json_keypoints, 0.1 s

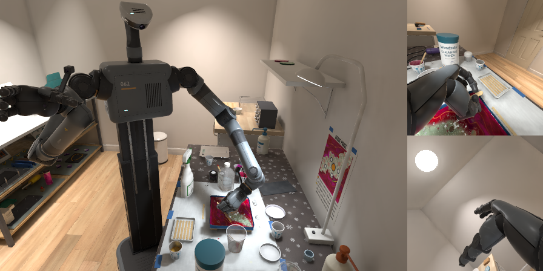R 561 -311 738, 95 32 7, 29 -92 26, 96, tips 17 -13 122, 29 106 123, 6 107 125, -18 107 121. L 392 252 109, -51 -45 -73, -66 75 0, 0, tips 17 -33 108, 24 -53 110, 6 -44 68, -13 -41 61. Base. Camera 1122 -243 881, -80 44 -42, 47 88 2
{"right": {"points": [447.8, -349.2, 729.6, 544.4, -257.5, 722.8, 578.2, -364.2, 753.1], "thumb": [16.8, -12.7, 121.9], "index": [29.1, 106.0, 123.5], "middle": [5.6, 107.0, 124.6], "ring": [-18.0, 106.8, 121.1]}, "left": {"points": [453.4, 306.3, 197.1, 385.2, 260.0, 109.3, 398.4, 244.9, 109.3], "thumb": [17.2, -33.2, 108.3], "index": [24.4, -52.9, 109.6], "middle": [5.6, -43.7, 68.2], "ring": [-13.3, -41.4, 60.7]}, "base": [0.0, 0.0, 0.000]}

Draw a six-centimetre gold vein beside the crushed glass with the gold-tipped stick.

{"right": {"points": [447.9, -349.9, 729.4, 544.4, -258.2, 722.7, 578.2, -365.0, 753.0]}, "left": {"points": [452.8, 307.8, 184.5, 384.8, 262.3, 96.1, 397.9, 247.2, 96.0], "thumb": [18.1, -36.4, 106.3], "index": [24.5, -49.2, 107.5], "middle": [5.6, -43.7, 68.1], "ring": [-13.2, -41.5, 60.6]}}
